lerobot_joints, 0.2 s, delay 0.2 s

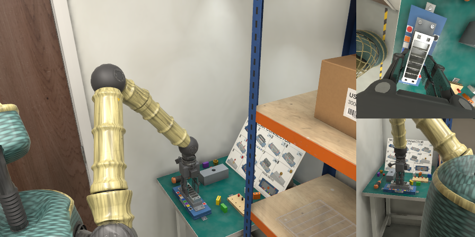R joints 138 -2 -37 118 46 -37 92, 583 -498 77, 0 0 -100, 34 -94 0, 39. Torso joints 562. Camera -611 -378 1009, 90 -6 -43, -10 -99 -6
{"j1.pos": 138.0, "j2.pos": -2.3, "j3.pos": -37.3, "j4.pos": 117.6, "j5.pos": 46.0, "j6.pos": -37.0, "j7.pos": 92.1, "grip.pos": 35, "t1.pos": 561.7}

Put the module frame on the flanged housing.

{"j1.pos": 137.4, "j2.pos": -1.9, "j3.pos": -36.8, "j4.pos": 117.6, "j5.pos": 46.6, "j6.pos": -35.8, "j7.pos": 91.9, "grip.pos": 26, "t1.pos": 561.9}
